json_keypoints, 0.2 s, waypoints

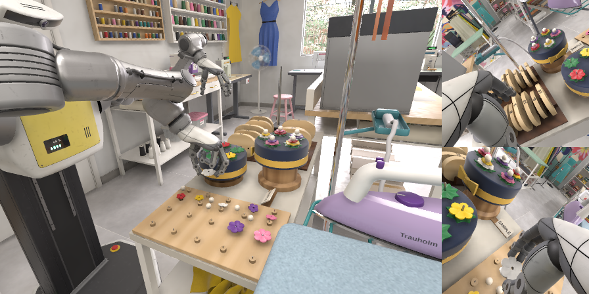R 556 85 124, 0 0 -100, 97 25 0, 34, tips 14 24 134, 26 74 136, 7 75 135, -11 46 61. L 403 502 270, 0 0 -100, -100 0 0, 104, tips 9 10 133, 25 -112 135, 6 -113 135, -11 -113 131. Base. Camera 831 -468 452, -36 85 -38, 93 37 -5
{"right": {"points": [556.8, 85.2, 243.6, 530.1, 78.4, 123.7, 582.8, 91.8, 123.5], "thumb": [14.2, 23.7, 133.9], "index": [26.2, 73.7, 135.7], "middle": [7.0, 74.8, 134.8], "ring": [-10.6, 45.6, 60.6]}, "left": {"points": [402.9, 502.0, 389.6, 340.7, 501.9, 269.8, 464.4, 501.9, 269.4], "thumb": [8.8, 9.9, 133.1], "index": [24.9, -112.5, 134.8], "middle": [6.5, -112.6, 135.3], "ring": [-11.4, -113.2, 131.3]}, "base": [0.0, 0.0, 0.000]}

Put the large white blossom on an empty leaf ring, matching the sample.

{"right": {"points": [535.8, 135.2, 257.7, 516.4, 129.3, 137.8, 554.0, 140.6, 137.6], "thumb": [15.2, 36.6, 131.9], "index": [25.1, 66.1, 133.8], "middle": [6.9, 71.2, 133.8], "ring": [-11.6, 46.4, 59.8]}, "left": {"points": [402.6, 501.8, 389.7, 340.6, 501.7, 269.8, 464.3, 501.7, 269.7]}, "base": [-0.1, 0.0, 0.000]}
